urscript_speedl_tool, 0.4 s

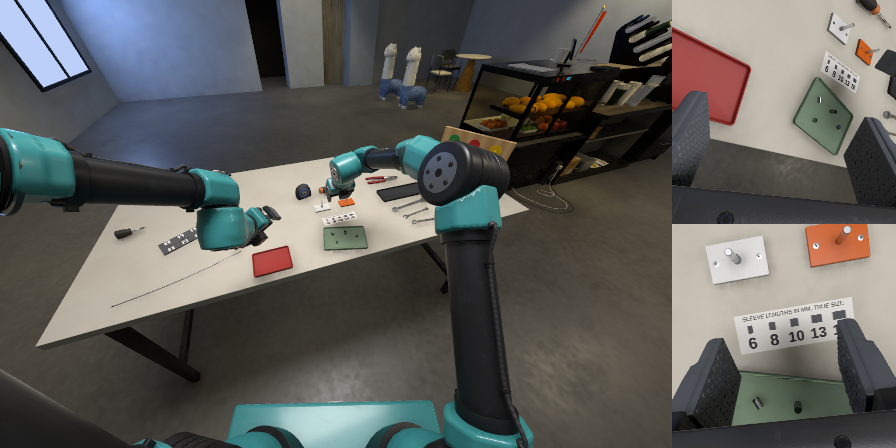R 8 519 723, -10 87 48, 95 -6 32, 68. L -210 435 452, 6 67 74, 75 -52 40, 94. Camera 656, 0 69 73, 100 0 0

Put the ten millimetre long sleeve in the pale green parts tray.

speedl(in_tool([0.101, -0.099, 0.184, 0.13, -0.12, 0.06]), a=5) # right
rq_move(71) # right
speedl(in_tool([0.000, 0.000, 0.000, 0.00, 0.00, 0.00]), a=5) # left
rq_move(0) # left
